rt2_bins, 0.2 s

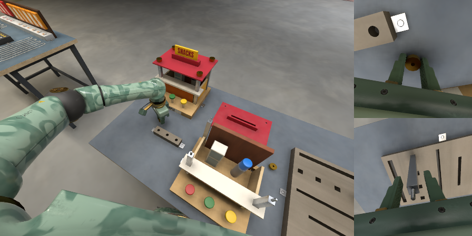R 328 -603 180, 0 0 -100, -94 35 0, 41. L 538 177 14, 0 0 -100, 73 68 0, 27. Base. Camera 147 14 584, 59 12 -80, 19 -98 0

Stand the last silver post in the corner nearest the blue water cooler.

0 128 128 121 128 128 128 161 128 128 128 128 128 128 255 128 128 128
